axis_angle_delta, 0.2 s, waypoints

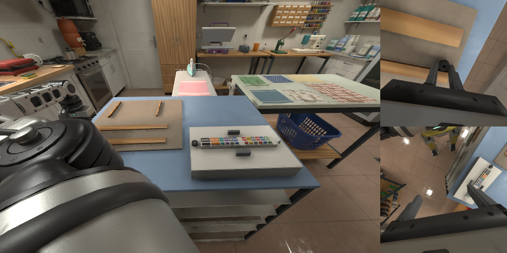R 279 -42 443, 0 0 -100, 0 100 0, 110. L 45 730 26, 0 0 -100, -78 63 0, 24. Base. Head 48 39. Camera 97 64 426, 52 58 -63, 74 -67 0

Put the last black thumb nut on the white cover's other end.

right position: 0.0 0.0 0.0
left position: 0.0 0.0 2.0; gripper: 0.0
base: 0.0 0.0 0.0
head: 0.0 -0.1
